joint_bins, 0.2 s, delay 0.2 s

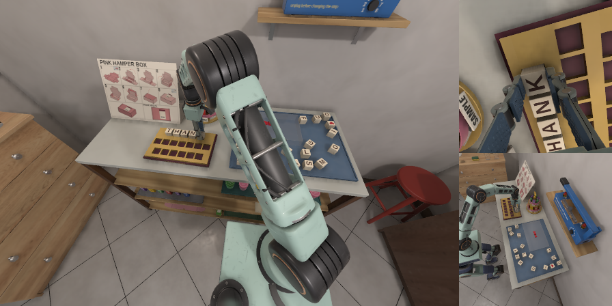R joints -43 45 -10 78 8 58 123, 503 353 871, 0 0 -100, -100 3 0, 33. Torso joints 304. Base. Camera -7 144 1431, 59 7 -81, 12 -99 0

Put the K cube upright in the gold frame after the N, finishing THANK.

128 127 128 129 128 128 128 89 128 128 128 128
